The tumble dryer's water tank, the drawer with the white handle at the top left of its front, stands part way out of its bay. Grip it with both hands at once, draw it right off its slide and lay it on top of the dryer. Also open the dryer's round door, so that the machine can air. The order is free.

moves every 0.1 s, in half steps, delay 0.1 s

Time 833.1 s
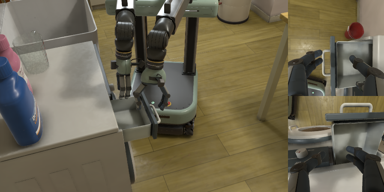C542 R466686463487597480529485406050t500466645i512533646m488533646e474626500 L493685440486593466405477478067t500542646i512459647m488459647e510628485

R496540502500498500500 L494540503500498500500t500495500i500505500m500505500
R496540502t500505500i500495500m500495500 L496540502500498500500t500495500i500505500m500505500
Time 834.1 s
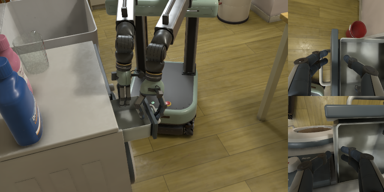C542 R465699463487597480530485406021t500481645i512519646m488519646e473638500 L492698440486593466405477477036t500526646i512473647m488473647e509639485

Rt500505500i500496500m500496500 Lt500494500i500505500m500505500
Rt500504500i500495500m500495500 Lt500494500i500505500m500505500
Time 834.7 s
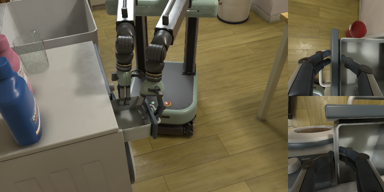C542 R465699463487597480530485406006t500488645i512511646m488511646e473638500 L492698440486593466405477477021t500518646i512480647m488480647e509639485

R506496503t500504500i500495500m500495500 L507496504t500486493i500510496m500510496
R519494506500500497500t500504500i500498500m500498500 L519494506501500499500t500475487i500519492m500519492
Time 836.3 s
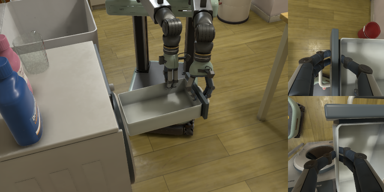C542 R515688478494598482528484405000t500494644i512507646m488507646e511628513 L542685455494594468404486477017t500516645i512482646m488482646e547627500

R491388516 L491388516
R485392513 L485390513
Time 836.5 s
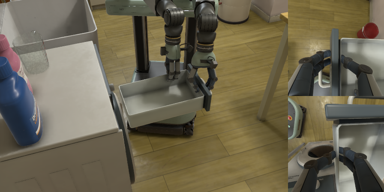C542 R514678479495598482528484405000t500494644i512507646m488507646e510619514 L541675456494594468404486477017t500516645i512482646m488482646e547619501

R486404512 L486402512
R486416509 L488414510
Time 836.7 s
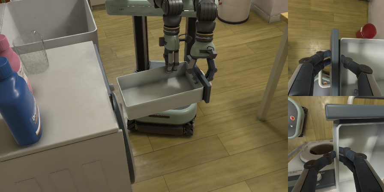C542 R513669480495598482528484405000t500494644i512507646m488507646e509612515 L540666457494595468404486477017t500516645i512482646m488482646e546611502

R490440507 L490440507
R493466504 L493466504
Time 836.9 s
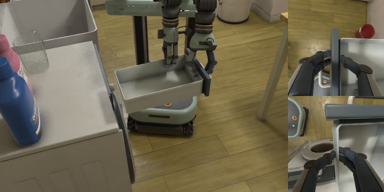C542 R512663481495598482528484405000t500494644i512507646m488507646e508607516 L539660458494595468404486477017t500516645i512482646m488482646e545606502

hold
hold
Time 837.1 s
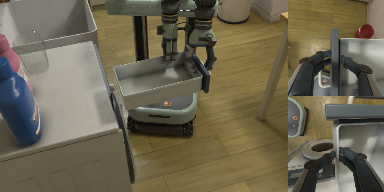C542 R512661481495598482528484405000t500494644i512507646m488507646e508606516 L539659458494595468404486477017t500516645i512482646m488482646e545605502

hold
hold
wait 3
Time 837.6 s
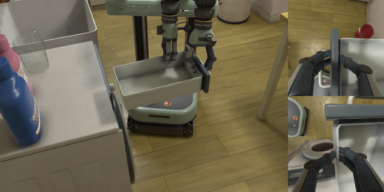C542 R512661481495598482528484405000t500494644i512507646m488507646e508606516 L539659458494595468404486477017t500516645i512482646m488482646e545605502

R478500506 L478496506
R455500513 L455498513
R430500519 L430498519
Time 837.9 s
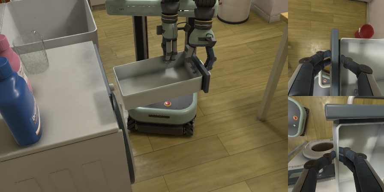C542 R510662481495598482528484405000t500494644i512507646m488507646e505606517 L537659459494595468404486477017t500516645i512482646m488482646e542605503

R416498522 L416498522499500501500
R402498526499500501500 L402498526
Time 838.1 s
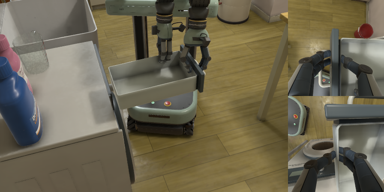C542 R504662483495598482528484405000t500494644i512507646m488507646e500606519 L531659460494595468404486477017t500516645i512482646m488482646e536606505

R391500529 L392498527497500503500
R384500531 L385498529
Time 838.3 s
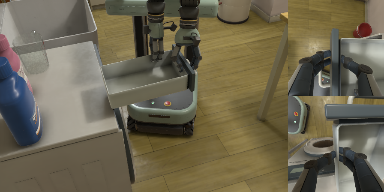C542 R495662485495598482528484405000t500494644i512507646m488507646e492606522 L522659462494594468404486478017t500516645i512482646m488482646e529606507

R381500531499500501500 L382498529
R379500529 L381500531
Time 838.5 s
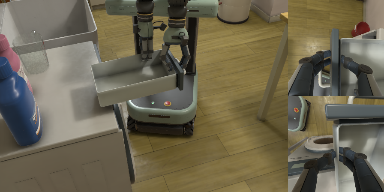C542 R485662488495598481528484405000t500494644i512507646m488507646e483607525 L512659465493594467404485477017t500516645i512482646m488482646e520606509

R379500529t500525484m500477487 L381500531
R381500531 L381500531499500504500
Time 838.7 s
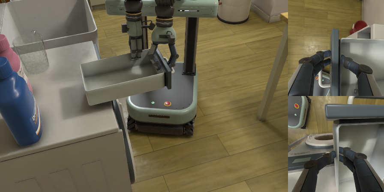C542 R474662490494598481528483406000t500494644i512507646m488507646e474607527 L501660468493594467404485477017t500516645i512482646m488482646e511606511

R381500531500500503500 L381498531
R381500531 L381498531
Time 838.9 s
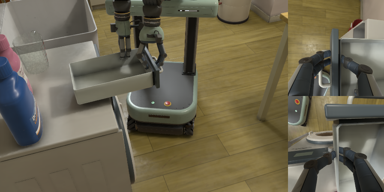C542 R463663493494598481528483406000t500494644i512507646m488507646e466607530 L490660470493594467404485477017t500516645i512482646m488482646e503607513

R381500531 L382498529
R385500529499500501500 L385498529
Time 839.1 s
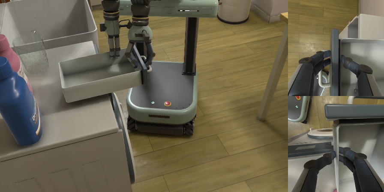C542 R453663496494598481529483406000t500494644i512507646m488507646e457608532 L479660473492594467404484477017t500516645i512482646m488482646e494607515

R393500529 L395500527497500503500
R406508524 L407506526
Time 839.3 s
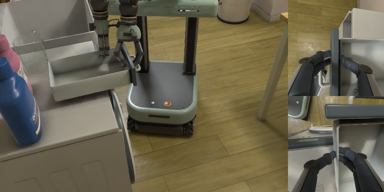C542 R442663498494598480529483406000t500494644i512507646m488507646e449608535 L469660475493594467404484477017t500516645i512482646m488482646e485607517

R421516519 L423516521
R442528515 L445528514
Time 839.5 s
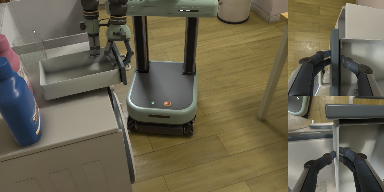C542 R434664500494598480529483406000t500494644i512507646m488507646e443609536 L461661478492594466404484478017t500516645i512482646m488482646e479608519

R464534510 L464534510
R483532506 L482532505
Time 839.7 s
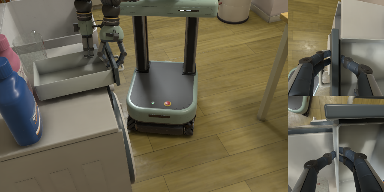C542 R429667501493598480529483406000t500494644i512507646m488507646e440612537 L456664479492594466404484477017t500516645i512482646m488482646e476611519

R493526504 L494526503
R499514501
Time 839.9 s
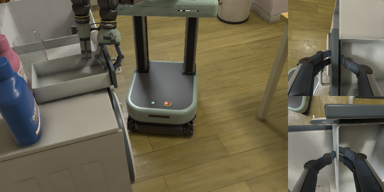C542 R427670502493598480529483406000t500494644i512507646m488507646e439614538 L454667479492594466404484478017t500516645i512482646m488482646e475613519

L501504501
hold
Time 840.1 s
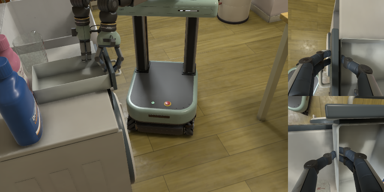C542 R427671502493598480529483406000t500494644i512507646m488507646e439614538 L454668479492594466404483478017t500516645i512482646m488482646e475614520

hold
Rt500513493i500488494m500488494 L500500500500500500500t500484493i500512496m500512496
Rt500499500i500499500m500499500 Lt500501500i500501500m500501500
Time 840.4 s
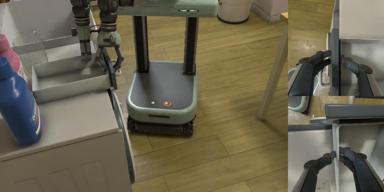C542 R427671502493598480529483406000t500494644i512507646m488507646e439614538 L454668479492594466404484478017t500516645i512482646m488482646e475614520

Rt500498500i500502500m500502500 L500498500t500502500i500498500m500498500
R501496501t500496500i500504500m500504500 L500494500t500504500i500496500m500496500
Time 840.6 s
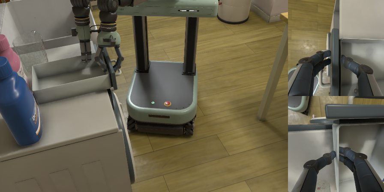C542 R427671502493598480529483406000t500492644i512509646m488509646e439614538 L454668479492594466404484478021t500518646i512481646m488481646e475614520

R501482501t500489501i500511500m500511500 L500480500t500511500i500489500m500489500
R503460500t500486501i500513500m500513500 L501462501t500514499i500487500m500486500
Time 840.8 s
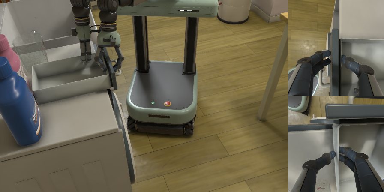C542 R427670502493598480529483406007t500488644i512512646m488512646e439614538 L454667479492594466404484478028t500522645i512477646m488477646e475613520

R503432500t500490501i500510500m500509500 L506436503500502500500t500510500i500493501m500492501
R507414501497500500500i500504500 L513420509499508501500t500504500m500498500
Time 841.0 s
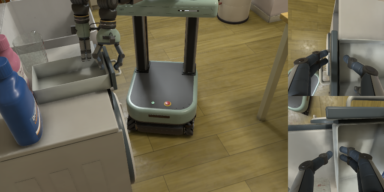C542 R427665502493598480529483406023t500480645i512520646m488520646e439610538 L454663479492594466404484478045t500531645i512469646m488469646e475609520

R516412504 L530424523493520504500
R526420505496500499500t500499500 L549446541490532507500m500501500
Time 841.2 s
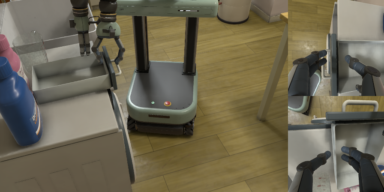C542 R428657502493598479529482406025t500479645i512521646m488521646e440603538 L456655481489593465403482482045t500531645i512470647m488469646e478603521

R531438505496500499500 L562474550488540510500
R533454506496498499500 L563494553488542510500
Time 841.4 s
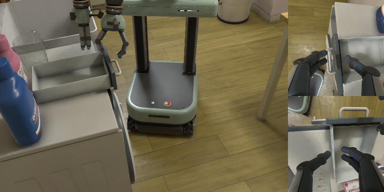C542 R431651503493597478529480406026t500478645i512521646m488521646e442599539 L461652485482591463402479495044t500531645i512470647m488470646e486602527

R534468507496498499500 L558514552488544510500
R534476507494498500500 L551528551486544509500
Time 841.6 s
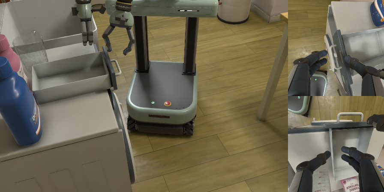C542 R434648503494597476529479407026t500478645i512521646m488521646e444596540 L466653490475589463403476509044t500531645i512470647m488470646e496604533

R534484507494500500500 L545542548486544509500
R533488506494500500500 L541550547486542509500
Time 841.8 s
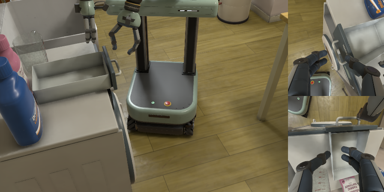C542 R437647504494597475529477407026t500478645i512521646m488521646e447595542 L470656494467587463406474523044t500531645i512470647m488470646e503608538

R533492506496500499500 L534558546486542509500
R533494506494498497500 L530564544486544509500
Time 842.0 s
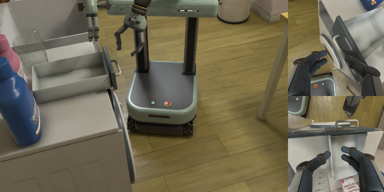C542 R440646504494596473529476407026t500478645i512521646m488521646e449595544 L473661498460584464411473536044t500531645i512470647m488470646e510614542

R534498507 L525570543488544507500
R534500507496498499500 L521574542486544506500
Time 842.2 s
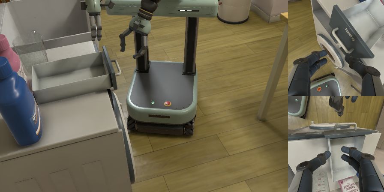C542 R442646505495596472530474408026t500478645i512521646m488521646e451595545 L475668502453581466417472549044t500531645i512470647m488470646e516620545

R536500506494500500500 L514580541485544508500
R534502505493500499500 L510584539485544508500
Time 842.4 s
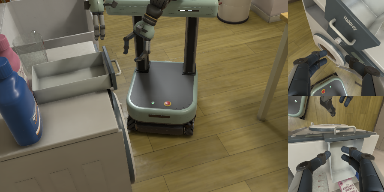C542 R446646505495595470530473408026t500478645i512521646m488521646e454596547 L477675506447579469425473561044t500531645i512470647m488470646e520627547

R536502506493500499500 L505588538485542508500
R536504506494498497500 L503590538485542508500
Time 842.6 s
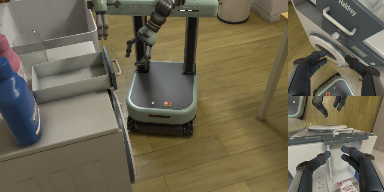C542 R449646506495595468530471409026t500478645i512521646m488521646e456597548 L477682509441576473435474571044t500531645i512470647m488470646e523634549

R536506506494498497500 L498594540485544508500
R536506506494498497500 L497594541485544508500
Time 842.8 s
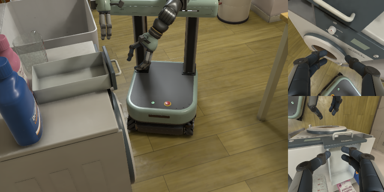C542 R452647506496594466530469410026t500478645i512521646m488521646e458597550 L477691513436573478445477580044t500531645i512470647m488470646e526642549

R536508506494498500500 L494596541485544508500
R536506506494500500500 L493596543483544506500
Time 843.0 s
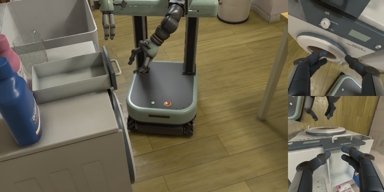C542 R455647507497594465531467411026t500478645i512521646m488521646e461598552 L476699517432571483457479588044t500531645i512470647m488470646e527649550

R536508506493500499500 L489598544483544506500
R537508504494498497500 L484596546483544506500
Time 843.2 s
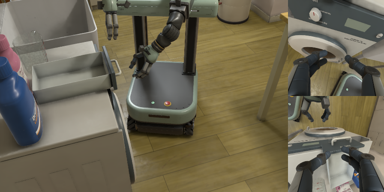C542 R458648507497593463530466411026t500478645i512521646m488521646e463599553 L475708521428569489469483594044t500531645i512470647m488470646e528657550

R537510504494498497500 L482596546483544506500
R538510503494498497500 L477596547483544506500
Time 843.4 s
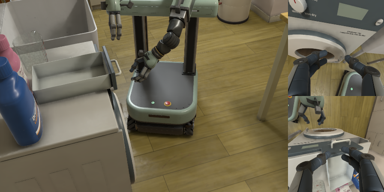C542 R462649508498592461531464412026t500478645i512521646m488521646e465601555 L474717525426567495482488598044t500531645i512470647m488470646e527665549

R540512502491498497500 L472592550483542506500
R541512500491498497500 L465588552485542505500
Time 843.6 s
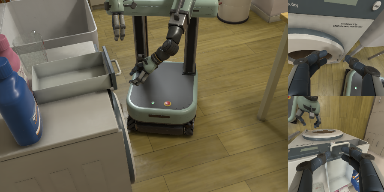C542 R465650508498591459531462413026t500478645i512521646m488521646e468602556 L471725530424565501496493600044t500531645i512470647m488470646e526673549

R538512500493498496500 L459574549487538505500
R532512498494498497500 L459556544490532505500
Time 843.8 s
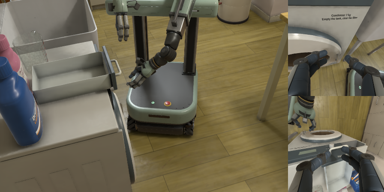C542 R469651508499590457531459414026t500478645i512521646m488521646e470604558 L468733534424564508508497600044t500531645i512470647m488470646e523680549

R521508498 L471532528
L486514515497508500500
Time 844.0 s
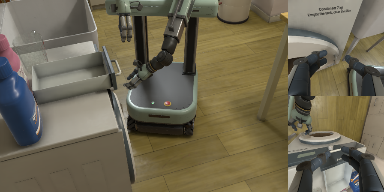C542 R471652507500590456531458415026t500478645i512521646m488521646e471605558 L464736538424563512516500599044t500531645i512470647m488470646e520684549

hold
hold
